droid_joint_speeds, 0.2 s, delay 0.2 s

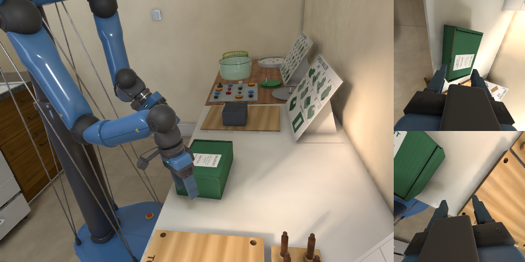R joints 13 15 95 2 -101 -62, 548 -316 923, 17 -1 -99, 75 -65 14, 60. L joints -55 2 118 -30 -94 134, 417 -70 996, 62 -2 -79, 79 -2 62, 60. Torso joints 742. Base. Camera 790 -878 1426, -28 84 -47, 96 26 -11

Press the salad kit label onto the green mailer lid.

done
